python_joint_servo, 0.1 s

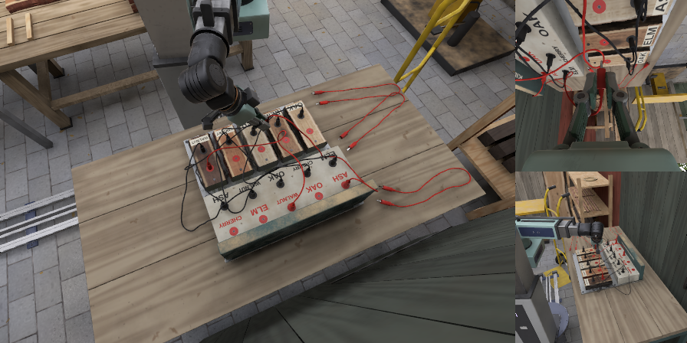R joints 100 92 37 37 32 -103 -105, 75 -504 1019, 54 9 -84, -16 99 0, 12. Torso joints 696. Base. Camera 14 -905 1606, 5 41 -91, 99 -13 -1
arm.servo_j([1.753, 1.614, 0.037, 0.037, 0.550, -1.796, -1.838])
arm.gripper.move(0.012)
torso.move(0.696)
base.move(0.000, 0.000, 0.000)

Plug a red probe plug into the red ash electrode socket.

arm.servo_j([1.783, 1.501, 0.055, 0.055, 0.591, -1.857, -2.072])
arm.gripper.move(0.000)
